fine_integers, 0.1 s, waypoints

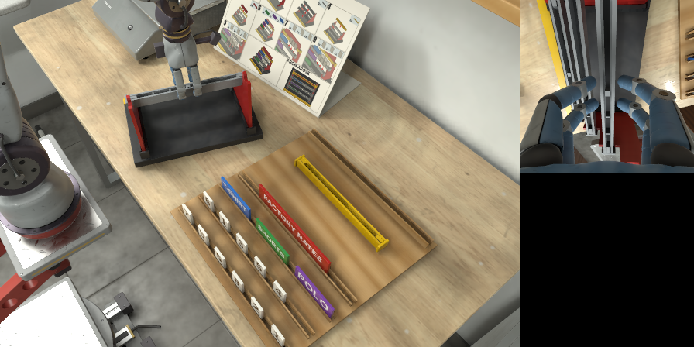R 686 6 156, 2 3 -100, -34 -94 -4, 28, tips 18 -22 146, 18 22 146, -18 22 146, -18 -21 146. Base. Camera 332 -745 900, 36 47 -80, 79 -61 0
68585,647,15626,-30598,5346,-227,2824,1841,-2181,14620,1842,2243,14638,-1842,2207,14632,-1842,-2134,14603,0,0,0

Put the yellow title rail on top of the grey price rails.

68586,646,15829,-30634,5360,-377,2597,1841,-2003,14611,1842,2054,14622,-1842,2019,14616,-1842,-1947,14589,-18,0,-1
